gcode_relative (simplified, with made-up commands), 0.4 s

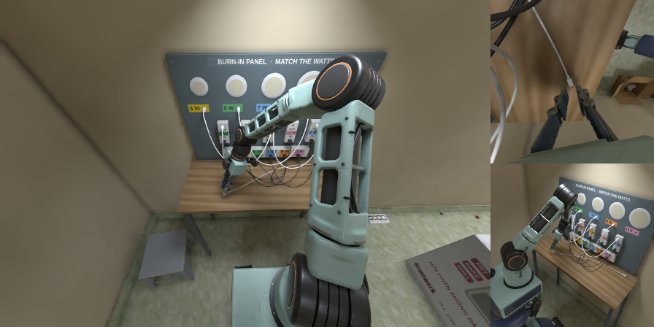R 445 216 59, -15 35 -93, -92 -39 0, 21. Base. Camera 0 133 683, 69 -1 -72, -2 -100 0

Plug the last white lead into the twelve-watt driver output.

G91 G1 X2.9 Y-5.9 Z-30.4 A0.0 B0.1 C-3.2 S23.7
